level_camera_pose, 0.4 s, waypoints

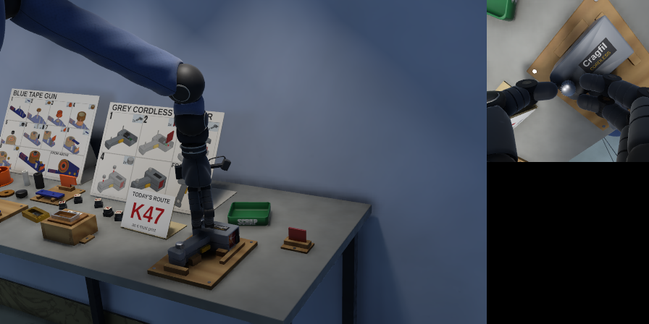R -140 629 1300, 0 100 0, 19 0 -98, 26, tips 0 -25 158, 15 24 160, -15 23 160. Camera 1520, -2 34 94, 100 5 0
R465657575500600500519500402026t500500500i500500500m500500500

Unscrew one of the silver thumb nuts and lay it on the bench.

R465657575500600500441500419026
